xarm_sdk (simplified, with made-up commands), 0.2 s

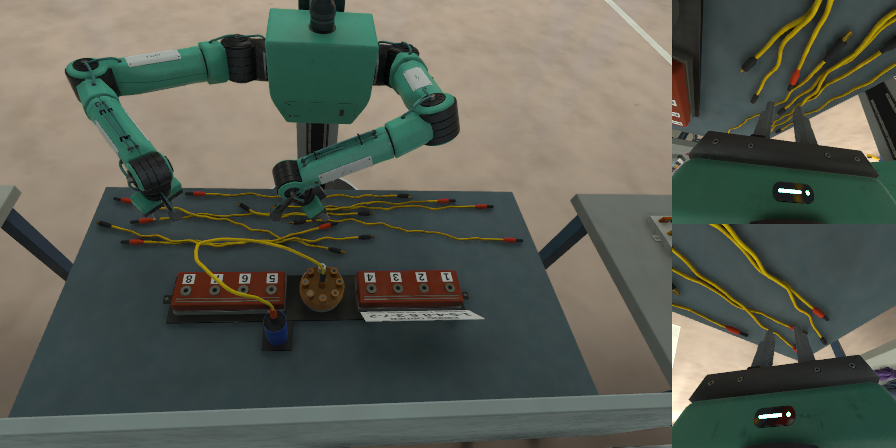R 529 -432 140, -20 -23 -95, 76 -65 0, 28. L 510 2 117, -20 41 -89, -90 -43 1, 28. Base. Camera 1135 -39 945, -58 8 -81, 4 100 7
right.set_servo_cartesian([528.8, -431.7, 140.2, 180.0, 17.6, 49.2])
right.set_gripper_position(219)
left.set_servo_cartesian([509.9, 2.1, 116.7, 179.6, 27.3, -64.8])
left.set_gripper_position(219)
base.move(0.0, 0.0, 0.0)

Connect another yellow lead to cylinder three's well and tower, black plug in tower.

right.set_servo_cartesian([517.7, -490.8, 128.1, 179.7, 25.7, 56.2])
left.set_servo_cartesian([506.9, -15.4, 101.3, 179.3, 33.4, -66.5])
base.move(0.0, 0.2, 0.0)
